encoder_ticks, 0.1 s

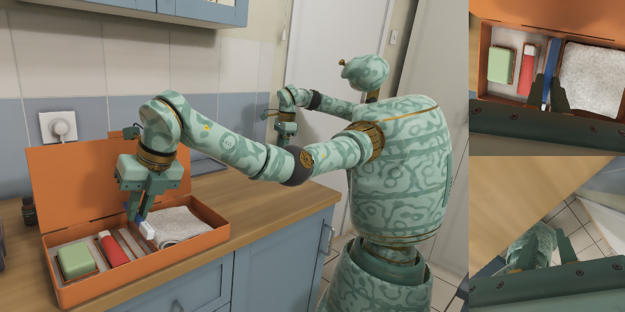R joints 121 -9 -83 88 140 -118 -88, 425 122 59, 0 0 -100, 72 -69 0, 30. L joints 86 77 -12 40 96 -127 -25, 425 794 84, 31 10 -94, -31 -93 -20, 13. Torso joints 137. Base. Camera 3 1106 378, 52 -80 -32, -83 -56 6
3420,1949,1107,3055,3645,707,1046,30,3031,2930,1913,2502,3140,607,1761,13,137,0,0,2048

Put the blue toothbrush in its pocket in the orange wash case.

3420,1948,1107,3054,3646,707,1045,30,3132,2892,1876,2424,3021,649,1709,0,137,0,0,2048
